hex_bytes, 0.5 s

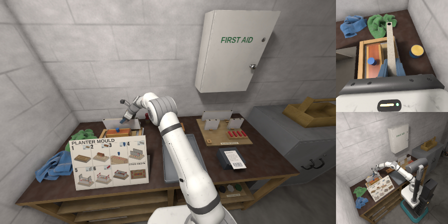R -344 550 646, -69 72 0, 0 0 100, 19. Base. Head -5 36. Camera 704, 0 59 81, 100 0 0

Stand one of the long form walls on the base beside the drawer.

8367E98B489C82475BFFA800800800800800
